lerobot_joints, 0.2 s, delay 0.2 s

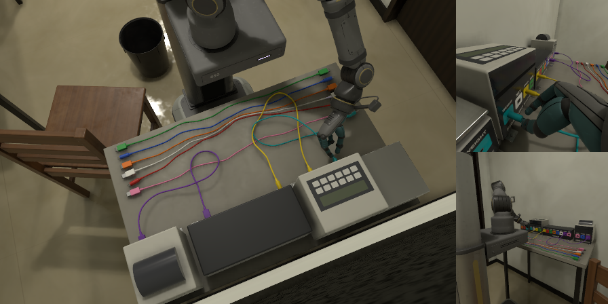R joints -61 53 -25 96 131 -47 7, 517 174 69, 67 2 -75, 2 -100 0, 3, tips 10 28 103, 13 48 105, 6 38 53. Torso joints 576. Base. Camera 732 -175 974, -34 8 -94, 37 93 -5
{"j1.pos": -61.0, "j2.pos": 53.3, "j3.pos": -25.0, "j4.pos": 96.5, "j5.pos": 131.1, "j6.pos": -47.3, "j7.pos": 6.8, "grip.pos": 4, "thumb_x.pos": 9.7, "thumb_y.pos": 27.8, "thumb_z.pos": 103.2, "index_x.pos": 13.3, "index_y.pos": 48.2, "index_z.pos": 105.4, "middle_x.pos": 5.8, "middle_y.pos": 38.4, "middle_z.pos": 52.5, "t1.pos": 575.5, "forward.pos": 0.0, "left.pos": 0.0, "turn_left.pos": 0.0}

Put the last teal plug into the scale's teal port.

{"j1.pos": -73.4, "j2.pos": 46.0, "j3.pos": -34.4, "j4.pos": 114.2, "j5.pos": 113.5, "j6.pos": -31.3, "j7.pos": 15.7, "grip.pos": 9, "thumb_x.pos": 11.9, "thumb_y.pos": 25.3, "thumb_z.pos": 104.1, "index_x.pos": 12.9, "index_y.pos": 52.8, "index_z.pos": 105.3, "middle_x.pos": 5.8, "middle_y.pos": 36.5, "middle_z.pos": 57.8, "t1.pos": 574.4, "forward.pos": -0.1, "left.pos": 0.1, "turn_left.pos": 0.0}
